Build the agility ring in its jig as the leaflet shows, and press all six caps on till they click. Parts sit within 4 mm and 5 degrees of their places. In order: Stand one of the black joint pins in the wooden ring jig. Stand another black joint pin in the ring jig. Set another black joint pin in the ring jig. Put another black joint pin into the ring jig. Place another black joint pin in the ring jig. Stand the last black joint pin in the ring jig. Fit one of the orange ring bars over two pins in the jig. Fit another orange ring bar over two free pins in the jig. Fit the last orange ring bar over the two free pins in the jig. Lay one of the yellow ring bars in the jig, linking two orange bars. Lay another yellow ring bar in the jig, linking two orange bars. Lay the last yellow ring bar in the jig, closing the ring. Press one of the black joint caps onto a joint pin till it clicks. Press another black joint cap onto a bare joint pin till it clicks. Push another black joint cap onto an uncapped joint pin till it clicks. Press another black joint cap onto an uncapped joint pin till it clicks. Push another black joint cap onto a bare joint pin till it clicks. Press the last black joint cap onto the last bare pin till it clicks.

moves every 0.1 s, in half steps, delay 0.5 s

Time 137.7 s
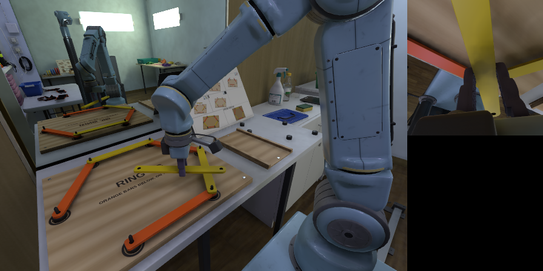C527 R477579347500600500510500599024e542484331

R458514450499512502500
R472510469497508501500
R487506486
R496500494500500500500
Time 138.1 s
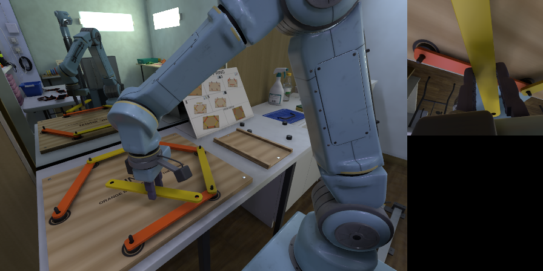C527 R461582329500600500528500596024e530488329

hold
hold
R481502503e485508494
R461504501
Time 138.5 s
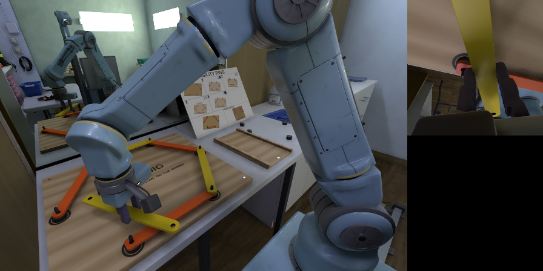C527 R453585320500600500536500593024e523491327

R442506499
R434504502
R434504502
R444504500
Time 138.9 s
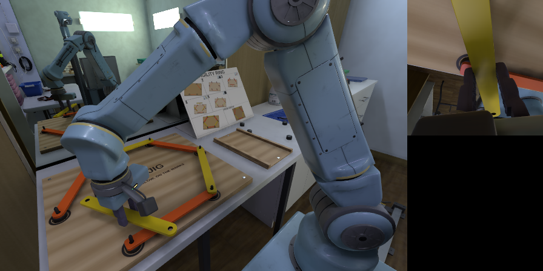C527 R452585319500600500536500593024e522491326

R457502499
R471502501
R487508501
R496516500
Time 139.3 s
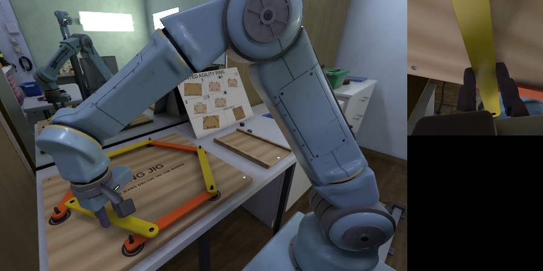C527 R440586320500600500536500593024e511498326

R498522499500498500500
R500522500
R500520500
R500516500
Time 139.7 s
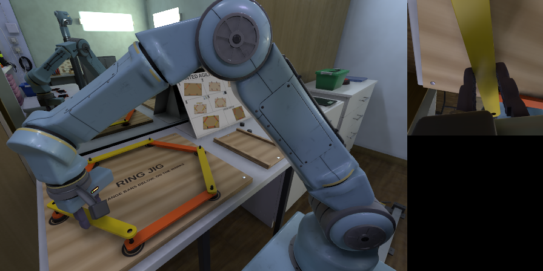C527 R431587320500600500536500593024e506502326

R500510500
hold
hold
R500500500500500500510
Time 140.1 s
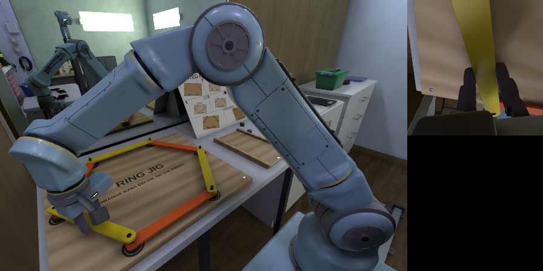C527 R431591320500600500535500594024e505503326

R500500500500500500508
hold
hold
hold
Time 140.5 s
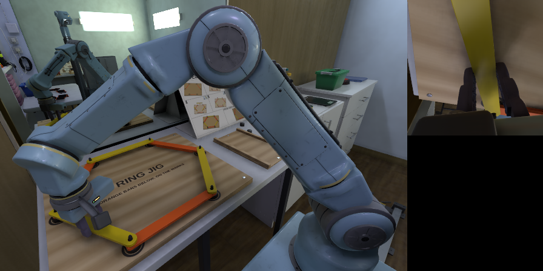C527 R431593320500600500535500594024e504503327

R501492498
R499484497
R499472497
R502466501500502500500
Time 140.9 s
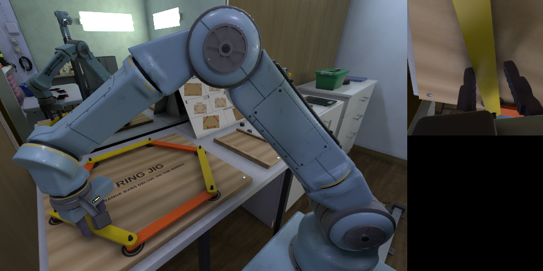C527 R431593320500600500535500594035e504503327

R518470519500506500500
R538478544499512497503
R555480565499518497500
R566480576497524497500
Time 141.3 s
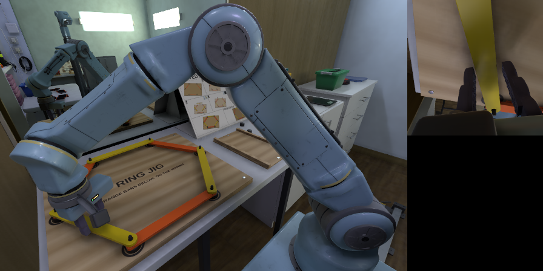C527 R431590319500600500535500594033e505503326

R569484579495530496500
R570490582495534496500
R571494580495536496500
R572494581495538496500
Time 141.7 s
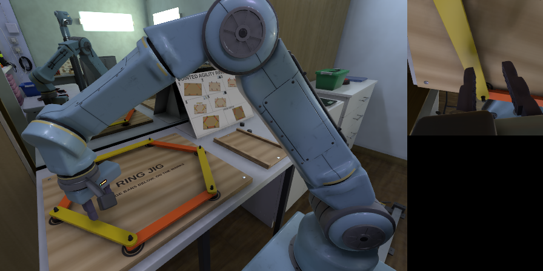C527 R438584328501600500543500590036e513497329

R570494582495538496500
R571494580495536496500
R570496582493536495500
R570496582493538495500
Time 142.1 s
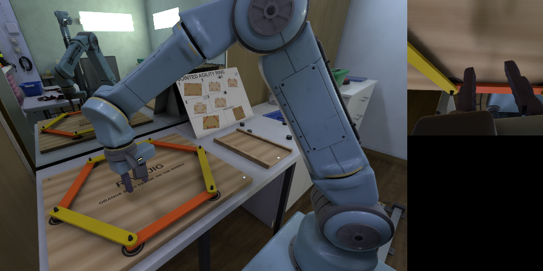C527 R454581345503600496564502577036e524491334

R570498582496538494500
R571496580495536496500
R568496581495536496500
R570500582495538496500
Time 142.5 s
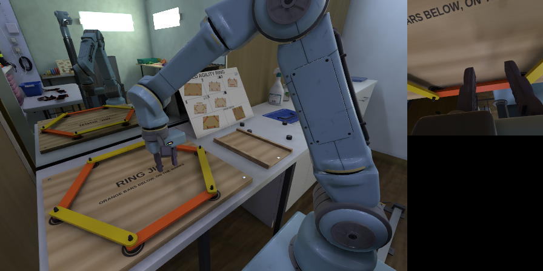C527 R467580361504600491581502559036e531489337

R570502582494536498500
R570500582494536500500
R569500583494538500500
R568502581493538501500
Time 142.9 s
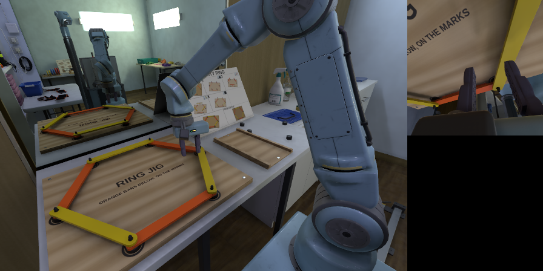C527 R483579379503599486594501534036e537487342

R568504581493536501500
R567504583495536502500
R565504582496536500500
R568504581493538501500
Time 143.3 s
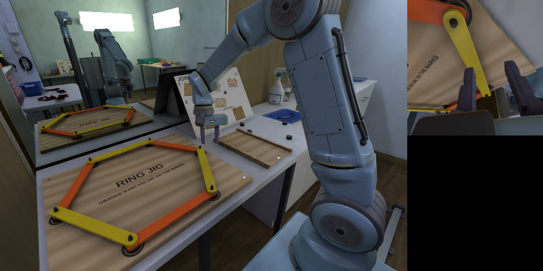C527 R498579396500598481600501507036e541488348

R569504583493538501500
R567504583495536502500
R565508582495536502500
R568510581495536502500
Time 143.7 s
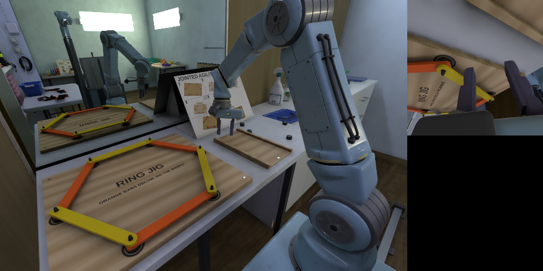C527 R515580417493597477597502475036e544491360

R566516580495536502500
R564520579495534502500
R559524575497528503500
R553526566499524502500
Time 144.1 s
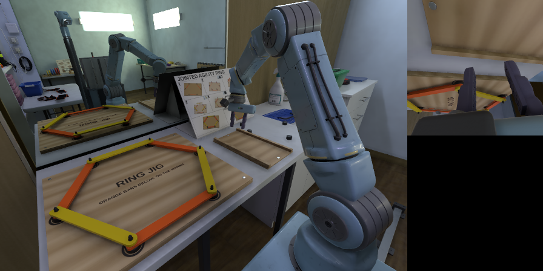C527 R530581435484596475586501449036e547498373

R539522547499518502500
R525516532499512502500
R513508516
hold
